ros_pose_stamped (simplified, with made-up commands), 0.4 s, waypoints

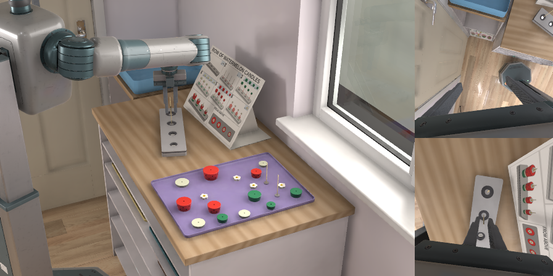R 632 -23 92, 0 1 -100, 75 -66 0, 24. L 384 546 435, 0 0 -100, 0 -100 0, 128. Base. Camera -868 -1659 1238, 63 60 -50, 69 -73 -1
right_pose: {position: {x: 0.6320, y: -0.0227, z: 0.0919}, orientation: {x: -0.911, y: -0.413, z: -0.002, w: 0.002}}
right_gripper: {position: 0.0239}
left_pose: {position: {x: 0.3844, y: 0.5461, z: 0.4347}, orientation: {x: 1.000, y: 0.000, z: -0.001, w: 0.001}}
left_gripper: {position: 0.1280}
base: {forward: 0.0000, left: 0.0000, turn_left: 0.000}

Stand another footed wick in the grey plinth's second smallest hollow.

right_pose: {position: {x: 0.6322, y: -0.0220, z: 0.1063}, orientation: {x: -0.911, y: -0.412, z: -0.001, w: 0.001}}
right_gripper: {position: 0.0236}
left_pose: {position: {x: 0.3844, y: 0.5460, z: 0.4348}, orientation: {x: 1.000, y: 0.000, z: -0.001, w: 0.001}}
base: {forward: 0.0000, left: 0.0002, turn_left: 0.000}
